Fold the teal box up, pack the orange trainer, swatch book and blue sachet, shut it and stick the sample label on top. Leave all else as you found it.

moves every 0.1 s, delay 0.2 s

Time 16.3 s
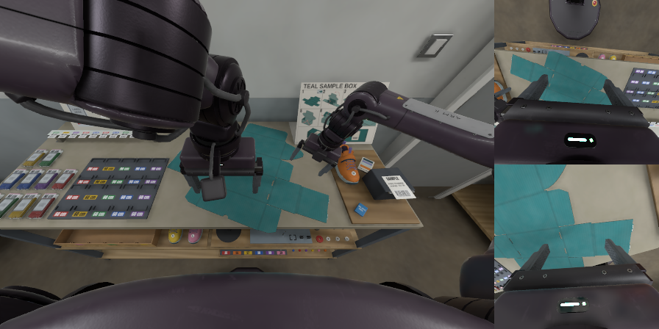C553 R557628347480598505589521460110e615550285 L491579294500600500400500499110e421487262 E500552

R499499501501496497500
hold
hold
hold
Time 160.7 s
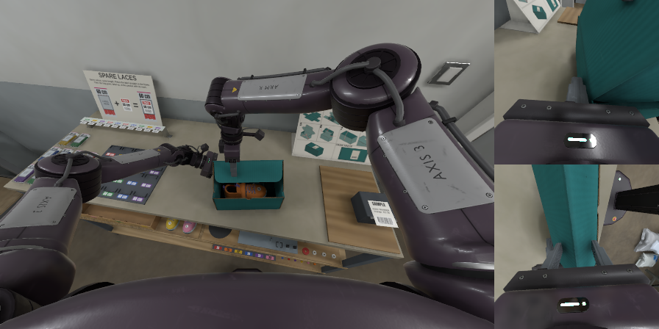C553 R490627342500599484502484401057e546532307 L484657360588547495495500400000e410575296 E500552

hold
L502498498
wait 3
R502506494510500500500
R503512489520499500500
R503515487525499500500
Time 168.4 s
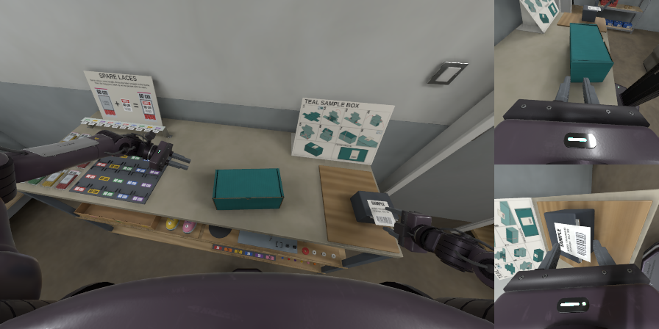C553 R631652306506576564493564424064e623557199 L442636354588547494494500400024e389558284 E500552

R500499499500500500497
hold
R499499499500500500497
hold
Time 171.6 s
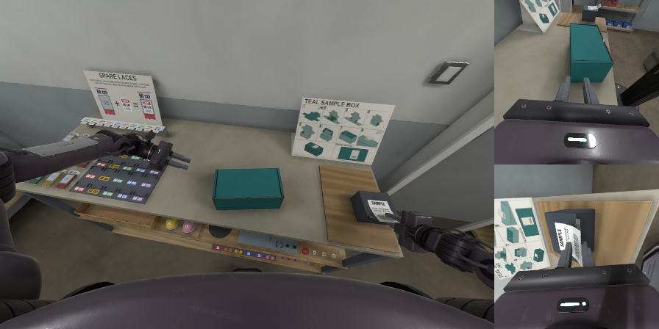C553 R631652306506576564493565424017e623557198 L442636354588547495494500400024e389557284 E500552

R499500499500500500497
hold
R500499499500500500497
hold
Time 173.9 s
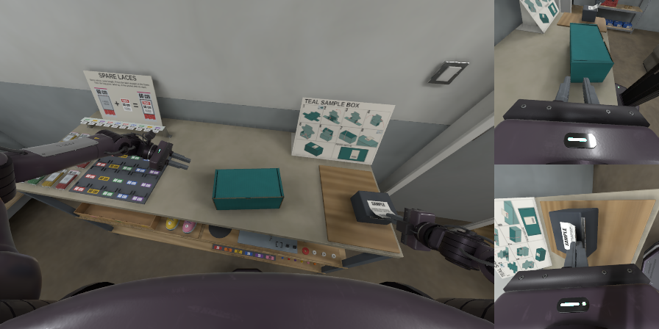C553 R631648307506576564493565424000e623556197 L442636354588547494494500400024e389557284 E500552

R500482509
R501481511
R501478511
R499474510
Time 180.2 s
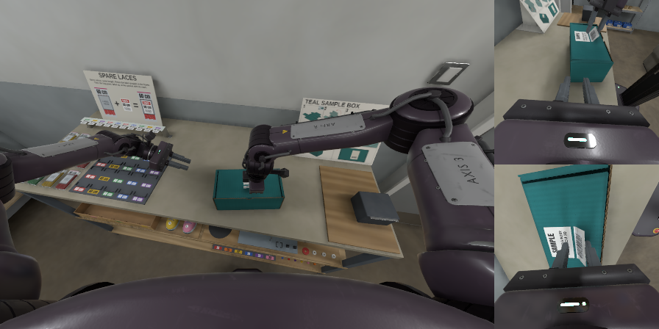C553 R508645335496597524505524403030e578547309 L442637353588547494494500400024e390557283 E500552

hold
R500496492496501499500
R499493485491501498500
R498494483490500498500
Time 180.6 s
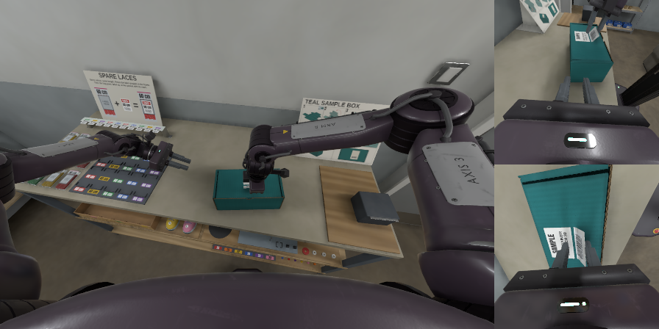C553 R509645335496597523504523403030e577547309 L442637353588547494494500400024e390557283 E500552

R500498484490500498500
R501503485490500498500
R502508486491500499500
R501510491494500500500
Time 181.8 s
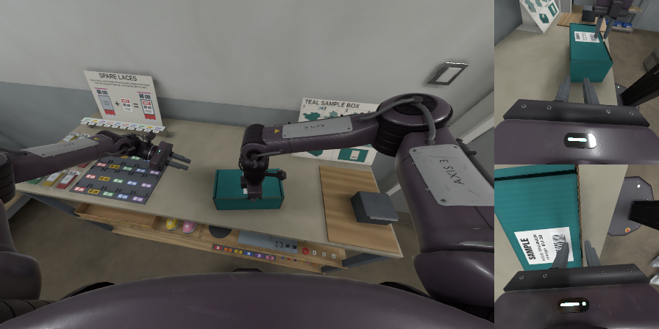C553 R508648326500600502505502400030e574550310 L442637354588547494494500400024e390557283 E500552

R500491532e488493502
R500496536501500500500e486495502
R500502534502500500500e487500502
R500505521502500500500
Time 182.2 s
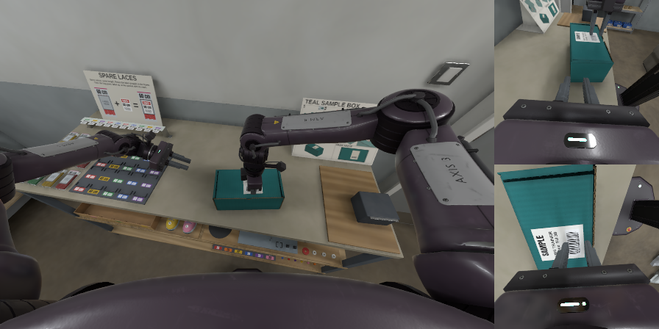C553 R507645336500600502505502400030e570547310 L442636353588547494494500400024e389558283 E500552

R501505507
R501507499
R501507498
R501505498
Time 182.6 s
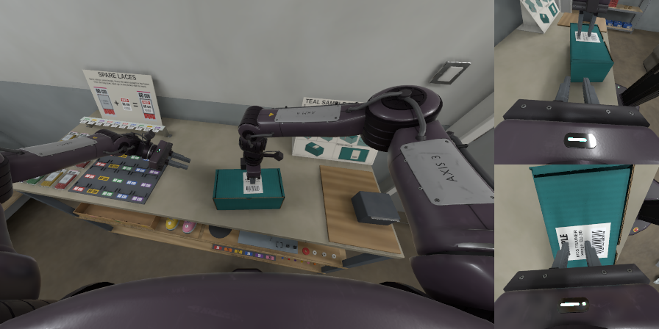C553 R507647343500600503505503400030e568548310 L442636353588547494494500400024e390557282 E500552

hold
hold
hold
R501501498
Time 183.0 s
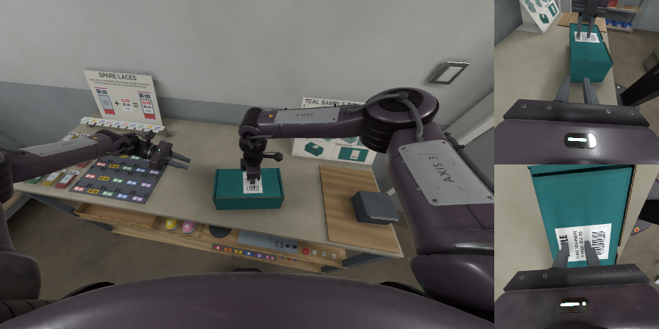C553 R507647344500600504505504400030e568548311 L442636354588547495494500400024e390557283 E500552

R502495498500500500540
R507485496
R513476493
R525472487e527481493
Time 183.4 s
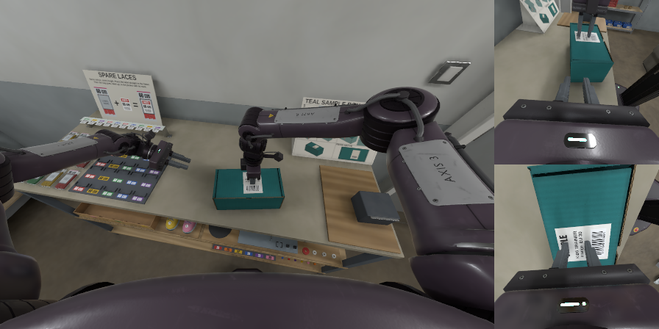C553 R508645343500600503505503400030e570546310 L442636353588546494494500400024e390557282 E500552

R536472483e534472488
R543473481e537475484
R545474480e541482480
R543475481e540485477
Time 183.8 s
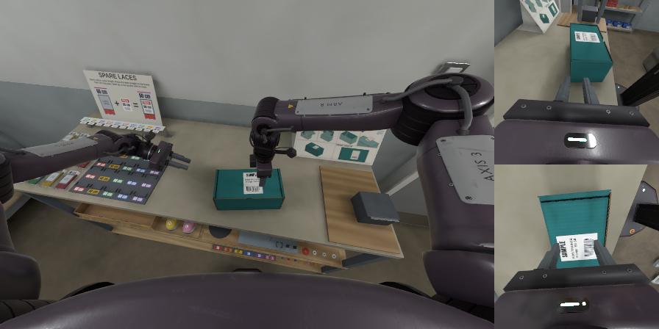C553 R520634338500600504505504400070e585537305 L442636353588547494494500400024e390557283 E500552

R540478483e533480475
R530483486e522483480
R519488490e513492488
R510495495
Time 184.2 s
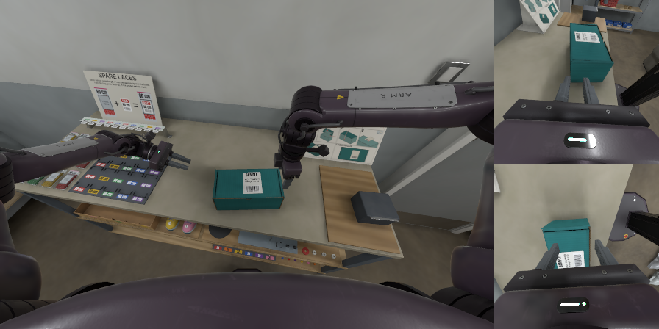C553 R538624331500600504505504400070e600529294 L442636353588547494494500400024e389557283 E500552

hold
hold
hold
hold
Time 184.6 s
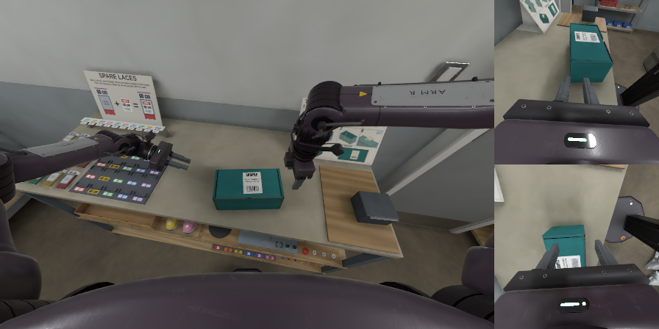C553 R541622329500600504505504400070e602528293 L442636353588547494494500400024e389557283 E500552

hold
hold
hold
hold
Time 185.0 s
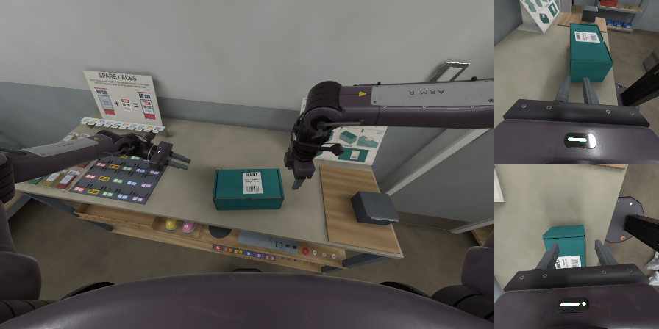C553 R541622329500600504505504400070e602528293 L442636353588547494494500400024e389557283 E500552

hold
hold
hold
hold
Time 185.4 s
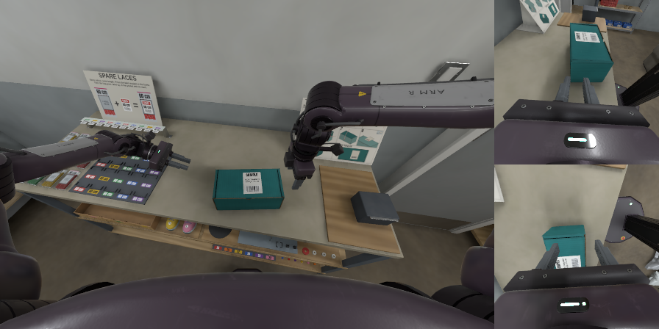C553 R541622329500600504505504400070e602528293 L442636353588547494494500400024e389557283 E500552

hold
hold
hold
hold
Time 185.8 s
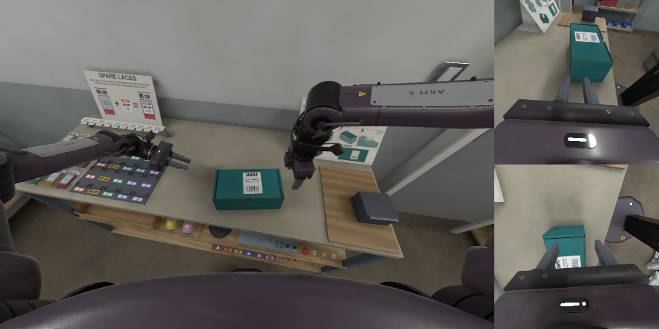C553 R541622329500600504505504400070e602528293 L442636353588547494494500400024e389557283 E500552

done
